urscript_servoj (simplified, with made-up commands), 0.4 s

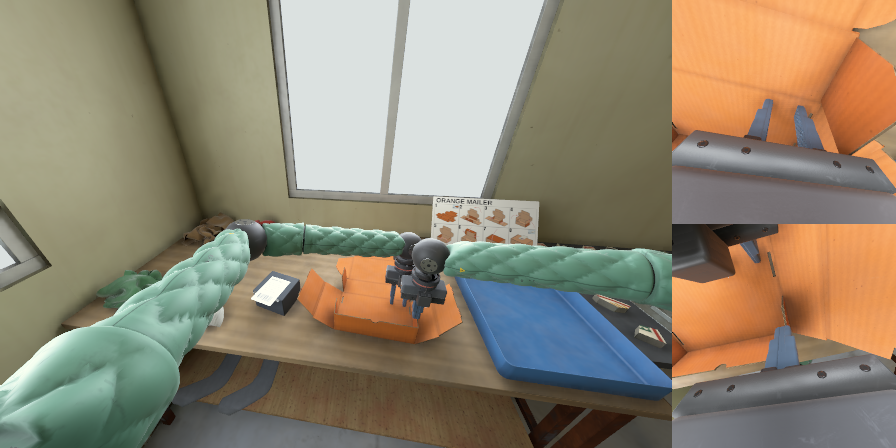R joints 91 39 -103 118 -95 79 -104, 648 -83 85, 0 0 -100, 6 -100 0, 0. L joints 80 22 -94 90 93 -89 -109, 747 -37 17, -24 3 -97, 5 -100 -4, 32. Torso joints 643. Base. Camera 151 23 630, 85 23 -48, 26 -96 0
right: servoj([1.5952, 0.6857, -1.7905, 2.0658, -1.6618, 1.3791, -1.8159])
right: rq_move(255)
left: servoj([1.3940, 0.3755, -1.6408, 1.5638, 1.6178, -1.5492, -1.9023])
left: rq_move(181)
set_torso([0.643])
set_base([0.000, 0.000, 0.0000])

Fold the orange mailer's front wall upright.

right: servoj([1.5938, 0.6856, -1.7926, 2.0699, -1.6671, 1.3777, -1.8112])
right: rq_move(254)
left: servoj([1.4218, 0.4255, -1.5803, 1.5118, 1.7803, -1.6843, -1.9860])
set_torso([0.641])
